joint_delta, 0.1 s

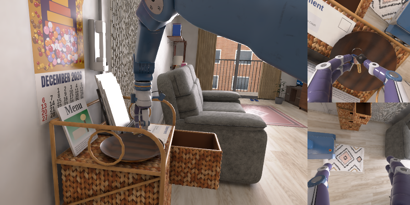R joints 172 14 88 7 -70 -11, 545 -236 1223, 23 34 -91, 97 4 26, 126, tips 0 -75 146, 12 74 147, -12 74 147. L joints 132 48 68 -34 -55 7, 544 572 878, 4 0 -100, -89 -45 -3, 28, tips 0 20 144, 12 -24 146, -12 -26 146. Torso joints 686. Camera -159 420 1139, 96 16 -22, 17 -99 3

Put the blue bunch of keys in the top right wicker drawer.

R499501500500500500500 L500493510510516521485t500479491i500518493m500519495
